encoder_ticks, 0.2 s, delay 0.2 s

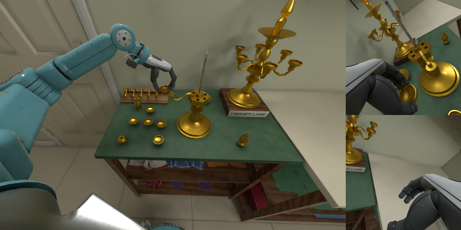R joints 126 76 -83 127 80 -95 75, 455 -332 295, 5 12 -99, 91 -41 0, 52, tips 15 13 124, 24 80 125, 6 80 125. L joints 83 58 -57 98 91 -69 -4, 560 255 188, -2 -9 -100, -75 66 -5, 37, tips 16 -21 124, 23 -72 125, 7 -72 125. Torso joints 235. Base. Camera 171 34 489, 63 30 -72, 43 -90 0
3481,2910,1102,3497,2954,969,2903,52,15,13,124,24,80,125,6,80,125,2991,2711,1401,3161,3079,1258,1999,37,16,-21,124,23,-72,125,7,-72,125,235,0,0,2048

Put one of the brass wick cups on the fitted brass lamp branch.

3482,2910,1103,3496,2955,968,2903,52,15,13,124,24,81,125,6,80,125,3088,2674,1421,3138,3168,1161,1956,22,16,-35,121,23,-66,124,7,-64,123,234,0,0,2048
